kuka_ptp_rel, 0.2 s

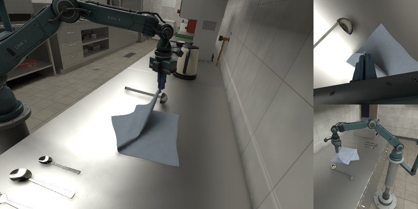R joints 17 46 56 0 73 146, 588 -177 138, 8 -2 -100, 29 -96 4, 3. Camera 216 -717 433, 48 71 -51, 86 -49 12

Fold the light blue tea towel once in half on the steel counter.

PTP_REL {A1 0.75, A2 4.39, A3 -3.05, A4 -0.36, A5 -3.28, A6 6.08}
GRIP(5.0)
